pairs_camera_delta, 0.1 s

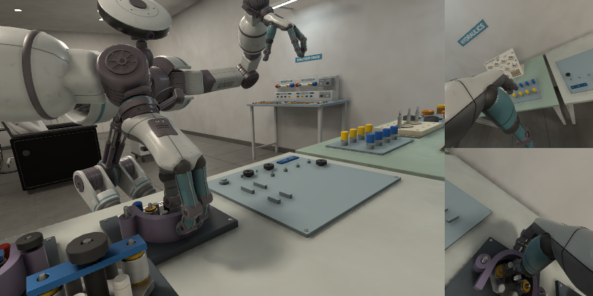R -64 109 427, 5 97 24, 62 16 -77, 20, tips 21 38 153, 34 78 155, 9 78 155. L 239 -371 1046, 8 97 23, -83 -6 55, 119, tips 22 14 152, 30 -130 154, 6 -130 154. Camera 241, -7 -97 -23

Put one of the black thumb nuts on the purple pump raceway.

R: position x=+1 y=+0 z=-1 grip=-1 thumb thumb_x=+1 thumb_y=+1 thumb_z=+0 index index_x=+0 index_y=-1 index_z=+0 middle middle_x=+0 middle_y=+0 middle_z=+0 | L: position x=+0 y=+0 z=+0
